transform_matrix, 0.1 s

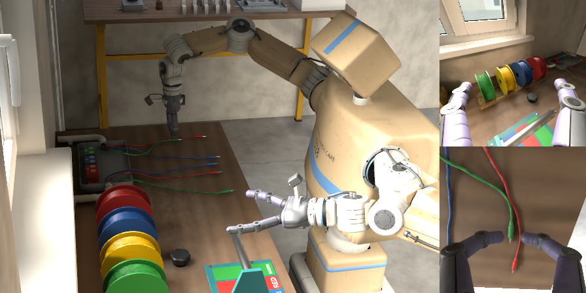R 447 -464 29, 0 -1 -100, 3 -100 1, 23, tips 0 -20 130, 0 19 131. L 409 309 248, 85 -48 -22, -49 -87 -1, 126, tips 0 75 146, 0 -74 147. Base. Camera 743 1488 1090, -20 -85 -49, -98 21 4
right matrix: 1.000 0.028 -0.003 0.447 0.028 -1.000 -0.006 -0.464 -0.004 0.006 -1.000 0.029; gripper: 0.023; thumb: 0.000 -0.020 0.130; index: 0.000 0.019 0.131
left matrix: 0.186 -0.491 0.851 0.409 -0.119 -0.871 -0.476 0.309 0.975 -0.012 -0.220 0.248; gripper: 0.126; thumb: 0.000 0.075 0.146; index: 0.000 -0.074 0.147
base: 0.000 0.000 0.000

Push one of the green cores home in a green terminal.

right matrix: 1.000 0.028 -0.003 0.446 0.028 -1.000 -0.006 -0.462 -0.003 0.006 -1.000 0.024; index: 0.000 0.020 0.131
left matrix: 0.187 -0.491 0.851 0.409 -0.119 -0.871 -0.476 0.309 0.975 -0.012 -0.221 0.248
